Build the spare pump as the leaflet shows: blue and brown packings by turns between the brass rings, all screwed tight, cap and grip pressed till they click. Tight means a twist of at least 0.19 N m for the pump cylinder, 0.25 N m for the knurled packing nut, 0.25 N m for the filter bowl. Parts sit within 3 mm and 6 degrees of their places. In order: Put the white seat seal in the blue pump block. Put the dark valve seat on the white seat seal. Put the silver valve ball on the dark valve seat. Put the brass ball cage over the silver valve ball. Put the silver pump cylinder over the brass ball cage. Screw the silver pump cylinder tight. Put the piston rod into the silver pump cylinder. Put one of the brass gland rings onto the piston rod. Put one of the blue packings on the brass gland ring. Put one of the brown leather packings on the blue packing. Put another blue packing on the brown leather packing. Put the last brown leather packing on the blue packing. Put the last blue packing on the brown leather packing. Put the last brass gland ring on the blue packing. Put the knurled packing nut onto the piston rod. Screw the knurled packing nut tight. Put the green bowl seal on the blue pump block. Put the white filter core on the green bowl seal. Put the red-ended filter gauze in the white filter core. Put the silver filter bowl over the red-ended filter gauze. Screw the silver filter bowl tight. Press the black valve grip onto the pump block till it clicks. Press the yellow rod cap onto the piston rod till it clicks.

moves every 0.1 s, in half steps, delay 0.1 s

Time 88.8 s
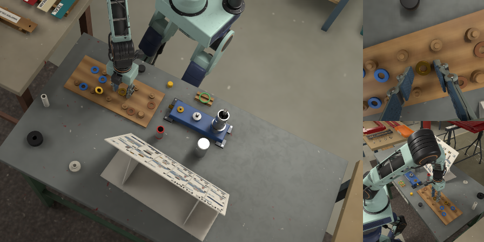C565 R487866441500600500588500453045e480731502

hold
hold
hold
hold
R500496500
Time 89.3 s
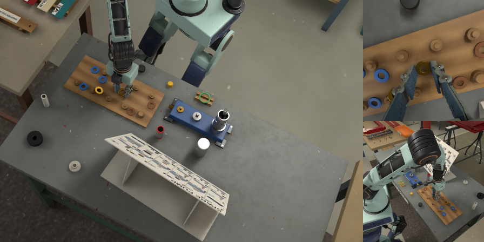C565 R487866441500600500588500453031e480731502

R500484500
R500466500
R508440498
R517416494e534460533
R534410489e539460529
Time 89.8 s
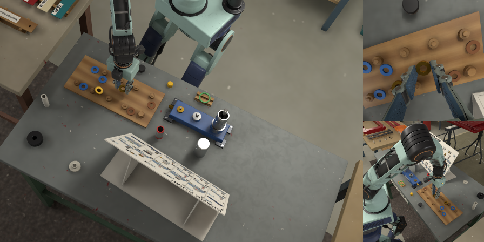C565 R488855441500600499588500453031e484727505

R546414482e543462517
R561422477e545466505
R570428473e546470496
R577438470e541476488
R583446466501502498500e538480482
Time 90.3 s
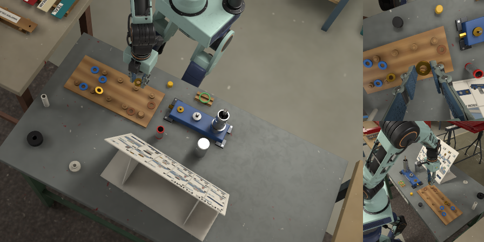C565 R503833435499600500588500453031e497716509

R587452464e534484476
R589456463500500500500e532488472
R591462464e529492468
R594466463e528496463
R592470462e526500457
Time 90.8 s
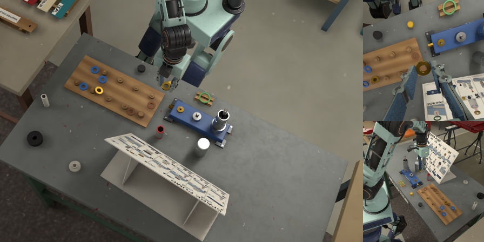C565 R528821425499600500588500453031e506712503

R593474461e524504454
R592480462e524508449
R595484461e524510445
R595486461498502499500e526514441
R596490460e530518439
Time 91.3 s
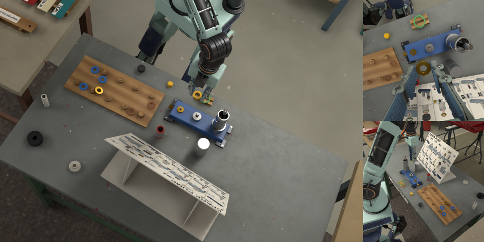C565 R554815415500600501588500452031e514713489

R596496460e533522436
R589504465e534524439
R565510474e525520455
R538514485e515514474
R516510493e504506489
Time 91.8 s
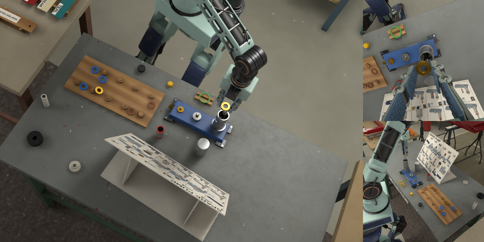C565 R576816407500600501588501452031e522719472

hold
hold
hold
hold
hold
R499510502
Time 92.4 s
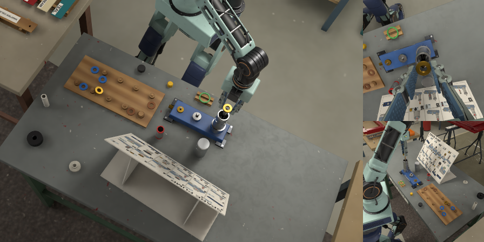C565 R577817406500600500588500452031e523720471

R497522501
R498534499
R500538500
R500540500
R500538500
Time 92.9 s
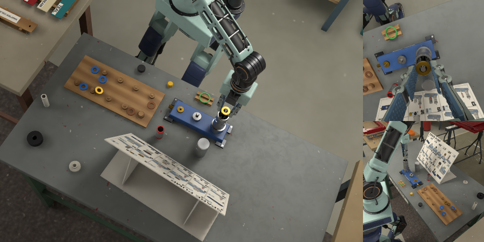C565 R576824406500600500588500452031e523722468

R500528500
R500516500
R500508500
hold
hold
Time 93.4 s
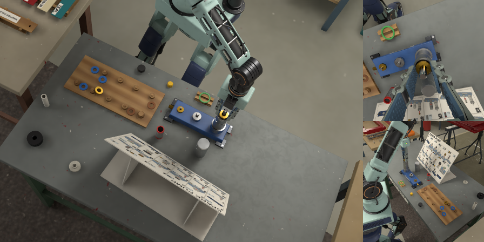C565 R576830406500600500588500452031e523723466

hold
R500498500500500500515
R500500500500500500510
R500500500
hold
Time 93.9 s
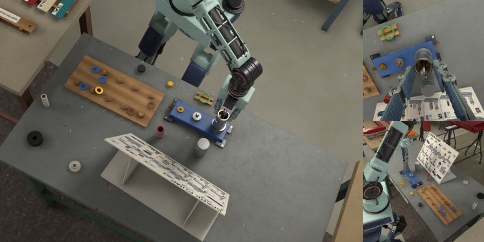C565 R576830406500600500588500452041e523723466

R500490500e496500503
R500476500e495496509
R497454501e498486520
R495430504e500478530
R474430513499496502500
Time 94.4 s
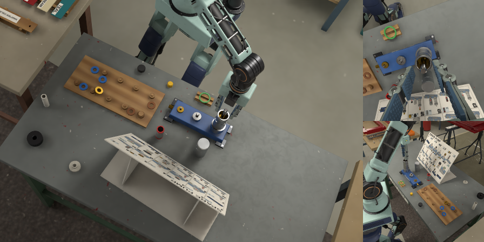C565 R576822406500600500588500452041e522722469

R439450528500494500500
R411474540502492501500
R402492544502492501500e464476569
R403504542502490501505e461484565
R400510543503488499500e467488564
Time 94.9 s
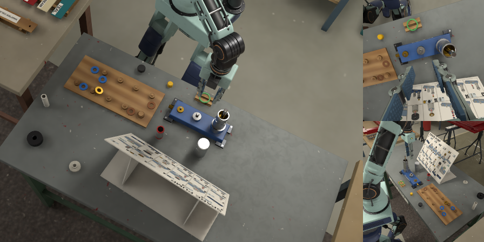C565 R557813415500600499591500458041e516713486

R402512544503488499500e469492560
R404516545502488501497e469494556
R402520544502488501500e468500553
R405522543502486501500e468504549
R405526543502486501500e465510547
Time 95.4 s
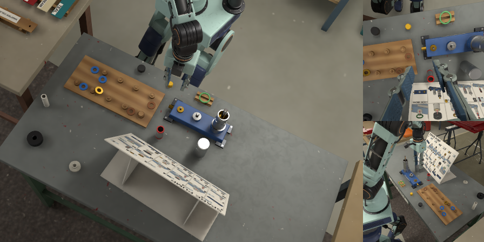C565 R530817426501600499595499469043e507711503

R406528541502486501500e464512544
R409530540502486501500e463516541
R409532540502488501500e461518540
R406534541502488501506e460522539
R410538539500486500500e462524536
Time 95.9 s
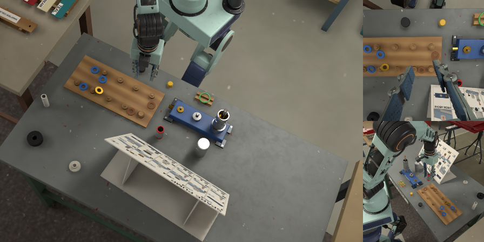C565 R503825438501600500598499481043e496715515

R412542538499488502500e463526534
R411546540501488503497e460530530
R418552536502488501500
R421558534500490500500
R428566531499492502500
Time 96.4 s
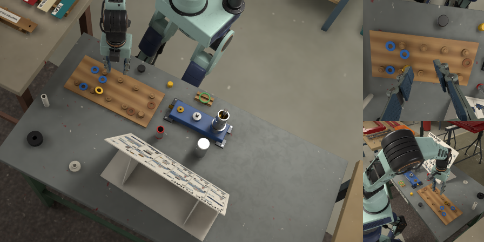C565 R477840449501600500600499494046e482726525

R437574527499492502500e459544507
R456570517499494502500e463542500
R479552509501496503500e476528494
R495530502
hold
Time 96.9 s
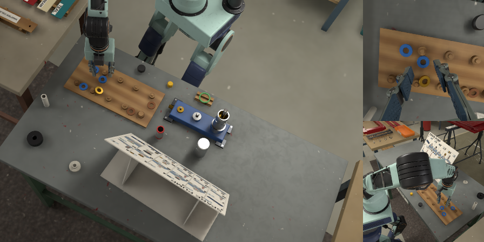C565 R467855453500600500600500499046e474735526

R500502500
hold
hold
R500512500
R498524499
R498534499498500499500
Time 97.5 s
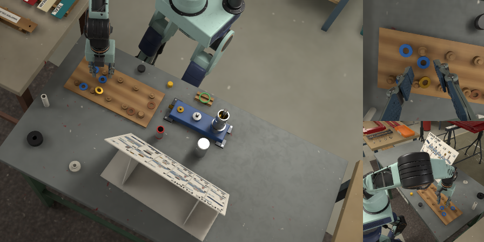C565 R467858453500600500600500499046e473737524

R498540499
R500532500
R500522500
hold
hold
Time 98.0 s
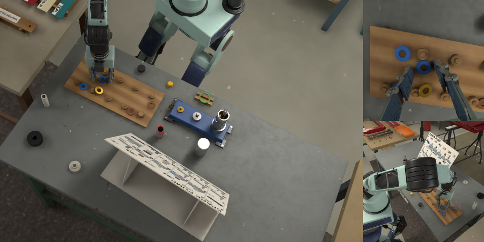C565 R467866453500600500600500499046e470740522

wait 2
R500502500500500500490
R500502500500500500490
R500502500500500500490
R500502500500500500490
R498502499500500500490
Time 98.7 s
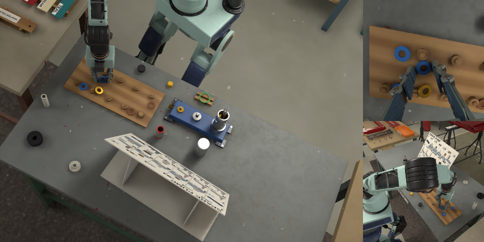C565 R467866453500600500600500499036e470740522

R500502500502500501487
hold
R500502500500500500500
R499492502
R500476500e507490513
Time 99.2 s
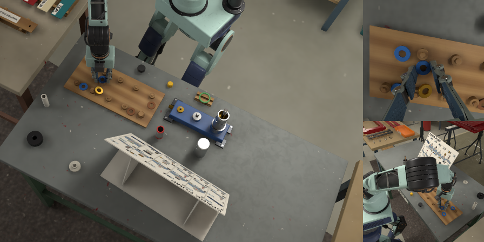C565 R467865453500600500600500499031e471740522

R506448497e518476517
R517420494e531460518
R535408487e542450512
R553410479e545452502
R567420471e542458491
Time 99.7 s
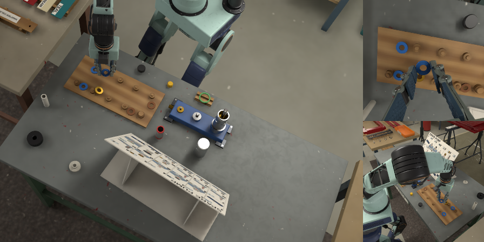C565 R472847451499600499600501499031e477731526

R577428465e539460483
R585438463e536466477
R590446461e536470472
R593452461e535474467
R594458459e532478463
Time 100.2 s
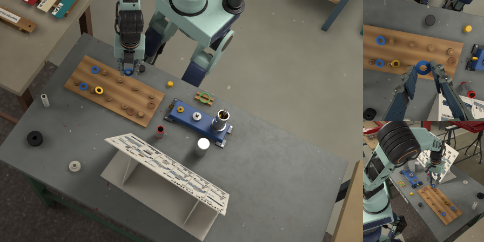C565 R494829441499600499600501499031e489720521

R595462457e531482458
R595466457e528486454
R600470457500500500500e530488450
R600474457e530490446
R599478455e531494444
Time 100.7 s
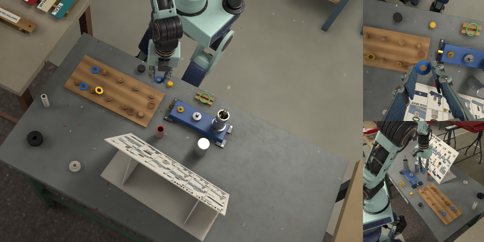C565 R521820430499600500600501499031e498715509

R598480456e531498441
R599482455e530500439
R601484455e531504437
R601490455498500499500e533510433
R602492456e536514431
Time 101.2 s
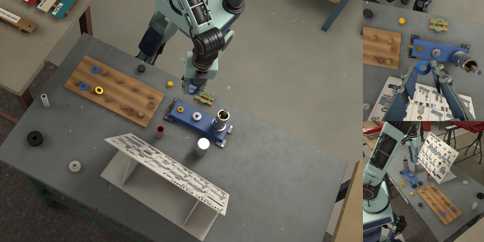C565 R552814417500600500600500499031e509715488

R601496455e537518429
R596500455e541522431
R582506464497500498500e535522442
R555514476
R528512486
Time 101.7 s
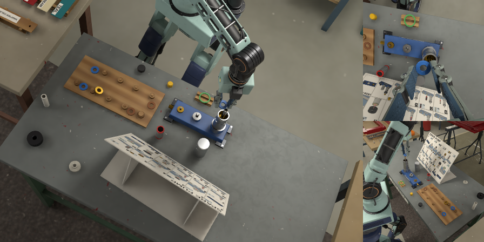C565 R574815408500600500600500499031e518720473

R510506494
hold
hold
hold
hold
R500512500
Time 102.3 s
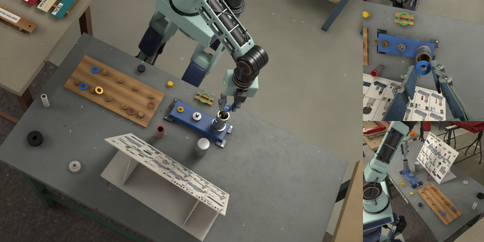C565 R577816406500600499600500499031e520721470

R499524497
R499534497
R500540500
R500540500
R500538500
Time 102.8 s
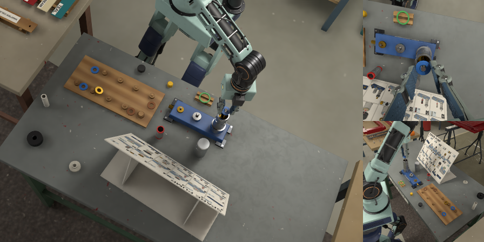C565 R577824406500600500600500499031e520724467

R500528500
R500518500
R500508500
hold
hold
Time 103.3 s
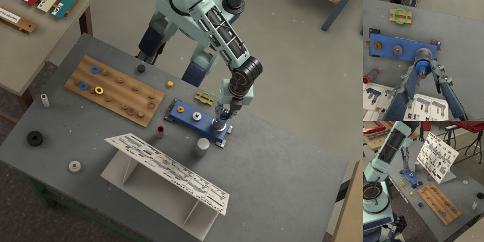C565 R577830406500600499600500499031e520725465

hold
R500500500500500500515
R500500500500500500510
hold
hold
R500492500
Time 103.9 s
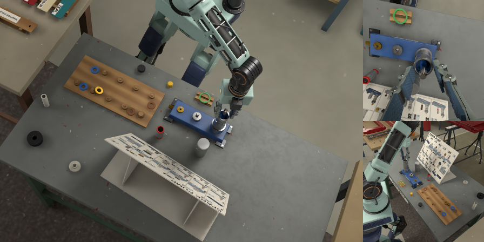C565 R577830406500600499600500499041e520725465

R500476500e494498506
R498452499
R497430501
R476430510502500501504
R442450522
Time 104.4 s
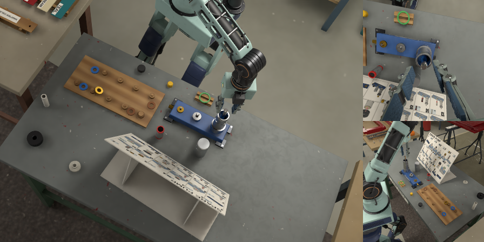C565 R576818406500600499600500499041e520722469

R413480532e460476563
R406508537e455484560
R404528536502502501500e457490552
R407540535e461496545
R408546533502502501500e461502540
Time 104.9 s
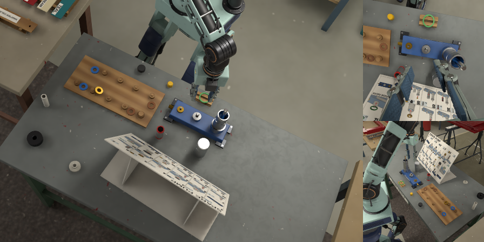C565 R552817415500600499600500498045e510716485

R412550533
R415556533500502500504
R419562530
R422568529
R427574528502502501497e459526504
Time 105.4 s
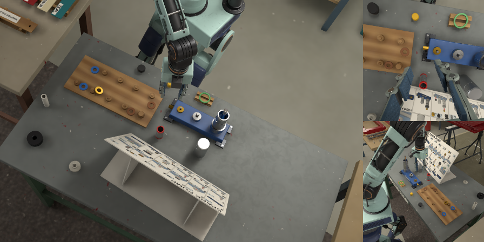C565 R528833423500600499600500497049e500718494

R439578523
R449582517
R464574514
R483554506
R494532503
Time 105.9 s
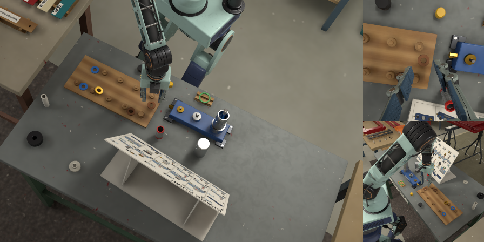C565 R514854429500600500600500496046e490726492

R498512499
R500502500
hold
hold
R502510501
R504522500e491514488
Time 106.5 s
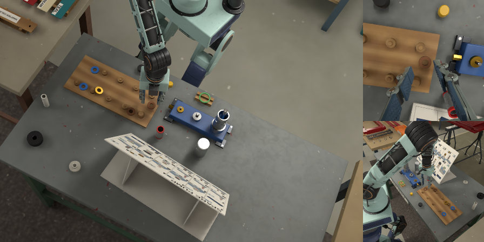C565 R514857429500600500600500496046e490727490

R504534500
R502538501
R503530499
R500518500
R500508500
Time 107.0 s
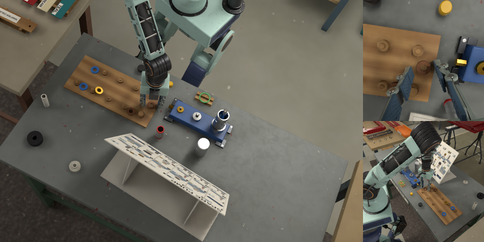C565 R515865429500600500600500496046e488732484

hold
hold
R500500500500500500476
hold
hold
hold
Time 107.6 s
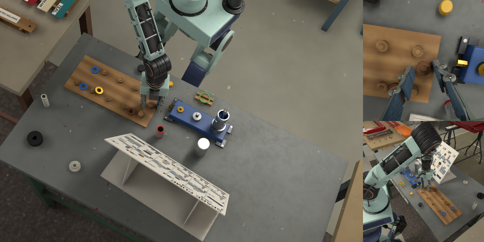C565 R515866429500600500600500496036e488732484

hold
hold
R500498500
R500484500
R503462499
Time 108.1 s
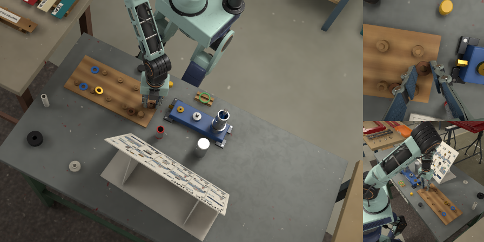C565 R515865429500600500600500496030e488732484

R509432496
R520410493e520460541
R536402488e526460535
R550408484e534466521
R564412476501498498500e537472507
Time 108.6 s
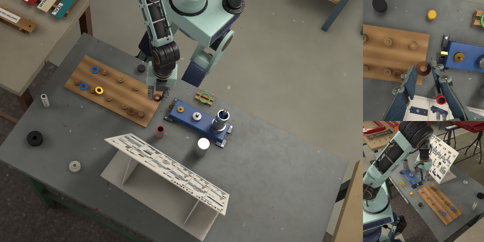C565 R522841426499600500600501496030e495721494

R573420472e537478495
R579428469502498501500e538484482
R588434467e538488473
R593442465e537492466
R593450465e538498461
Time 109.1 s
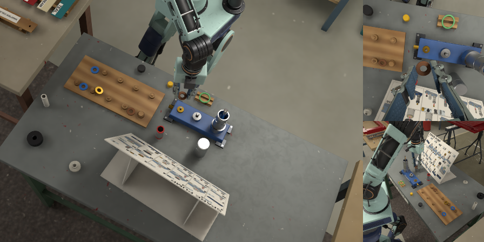C565 R542823419499600500600501497030e504717491

R598456463498498499500e540504454
R601464463e541508447
R598476463e542514441
R593490465
R568506474
